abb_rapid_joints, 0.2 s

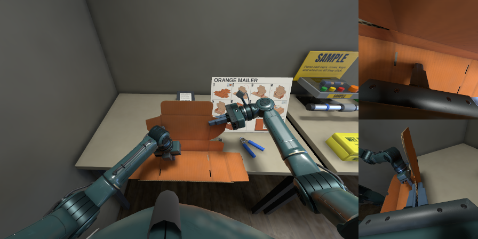R joints 35 27 -14 69 98 -88 -76, 536 -172 190, 6 93 -37, 99 -9 -5, 3. L joints 32 5 -46 77 29 -82 38, 485 -1 17, 16 -22 -96, -11 -97 20, 0. Torso joints 457. Base. Head -4 43. Camera 111 -5 610, 73 -5 -68, -7 -100 0
T_ROB_R: MoveAbsJ [34.7,26.9,-13.7,68.6,98.0,-88.3,-75.8], vmax, fine, tool0;
T_ROB_R: g_MoveTo 2.6;
T_ROB_L: MoveAbsJ [32.3,5.1,-46.0,77.4,28.9,-81.9,38.0], vmax, fine, tool0;
T_ROB_L: g_MoveTo 0.0;
Set_torso [456.6];
Set_base [0.0,0.0,0.0];
Set_head [-4.0,43.0];

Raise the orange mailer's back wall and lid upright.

T_ROB_R: MoveAbsJ [34.2,26.9,-13.7,69.2,98.1,-88.1,-76.0], vmax, fine, tool0;
T_ROB_R: g_MoveTo 3.3;
T_ROB_L: MoveAbsJ [31.9,5.0,-46.2,76.7,29.1,-81.2,37.8], vmax, fine, tool0;
Set_base [-0.1,0.1,0.0];
